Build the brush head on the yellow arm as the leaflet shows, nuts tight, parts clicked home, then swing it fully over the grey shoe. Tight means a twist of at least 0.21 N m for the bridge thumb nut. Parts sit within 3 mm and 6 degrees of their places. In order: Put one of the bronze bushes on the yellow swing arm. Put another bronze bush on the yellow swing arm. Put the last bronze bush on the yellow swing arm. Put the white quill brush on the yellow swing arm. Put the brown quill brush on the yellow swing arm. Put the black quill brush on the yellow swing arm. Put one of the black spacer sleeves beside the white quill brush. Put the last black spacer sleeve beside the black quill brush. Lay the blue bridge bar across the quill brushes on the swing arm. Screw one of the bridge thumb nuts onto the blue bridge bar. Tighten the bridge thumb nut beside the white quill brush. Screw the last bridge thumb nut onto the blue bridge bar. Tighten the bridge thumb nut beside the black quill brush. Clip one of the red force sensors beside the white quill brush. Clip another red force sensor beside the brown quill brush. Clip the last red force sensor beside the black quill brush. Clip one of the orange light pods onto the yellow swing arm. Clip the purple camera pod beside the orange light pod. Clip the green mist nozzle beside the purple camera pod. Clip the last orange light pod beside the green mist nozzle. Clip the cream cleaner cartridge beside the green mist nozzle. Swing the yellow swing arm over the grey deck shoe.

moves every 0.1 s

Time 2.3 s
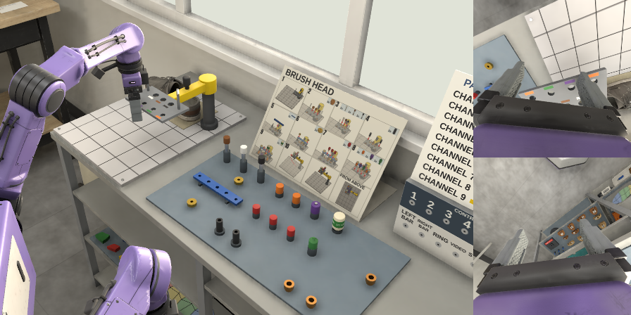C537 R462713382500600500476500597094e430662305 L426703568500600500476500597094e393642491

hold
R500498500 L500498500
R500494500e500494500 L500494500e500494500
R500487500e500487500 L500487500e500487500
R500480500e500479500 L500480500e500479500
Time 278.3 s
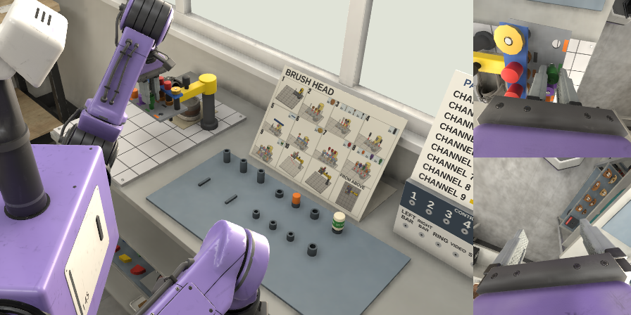C537 R496672353500600500503500600094e444620287 L436698574500600500426500433021e453606501

L500506500
L500506500
L500507500
L500508500
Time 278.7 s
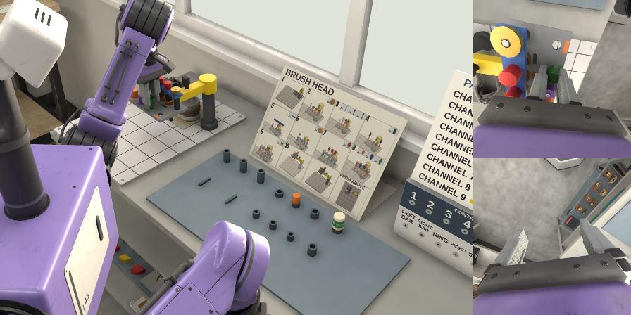C537 R496672353500600500503500600094e444620287 L436700574500600500426500433021e453606501

L500509500
L500509500
L500509500
L500510500
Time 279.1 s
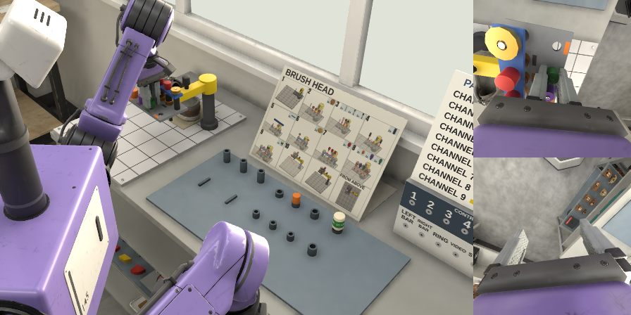C537 R496672352500600500503500600094e444620287 L436701574500600501426501433021e453607502

L500512500
L500513500
L500512500
L500512500
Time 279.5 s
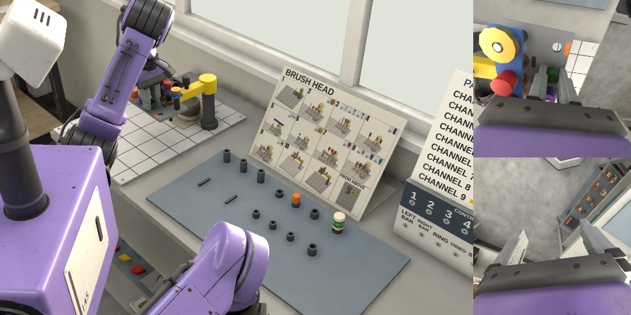C537 R496672353500600500503500600094e444620287 L436703574500600501426500433021e453607503

L500514500
L500502502500500500500
L500502501499500500500
hold
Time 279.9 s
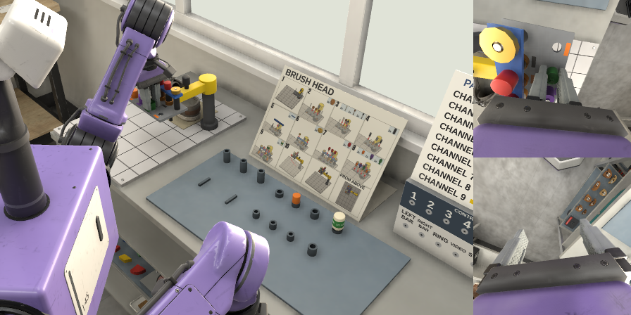C537 R496672353500600500503500600094e444620287 L436703574500600500426500433021e453607503

hold
hold
hold
L500500500
L500497500
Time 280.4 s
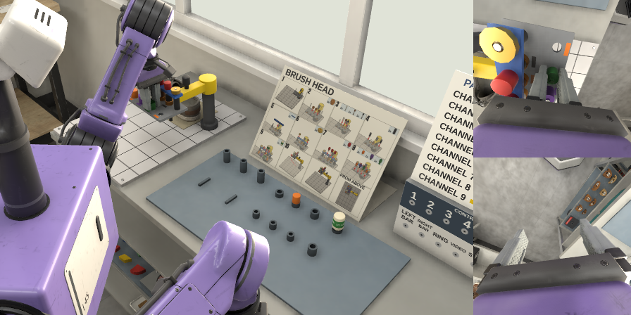C537 R496672353500600500503500600094e444620287 L436703574500600500426500433021e453607503

hold
hold
hold
L500499500
L500501500500500500513
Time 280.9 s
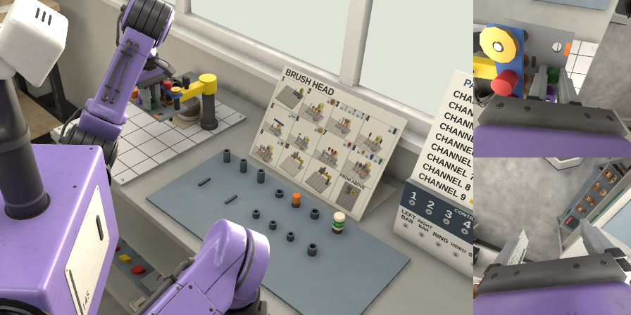C537 R496672353500600500503500600094e444620287 L436703574500600500426500433021e453607502

hold
L500500499
L500491500
L500479500
